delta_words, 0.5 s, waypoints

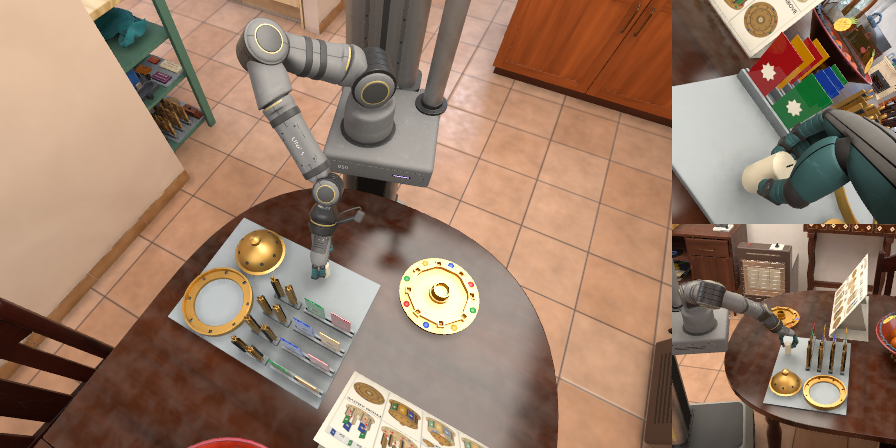R -51 846 355, 0 100 0, -29 0 -96, 24, tips 13 19 104, 18 55 105, 4 55 105. Base. Camera 918, -2 87 49, 100 2 0

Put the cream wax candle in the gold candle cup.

R right 131 up 30 near 23 tipaway 0 close 14t501513497i499492498m500495498 B501500500
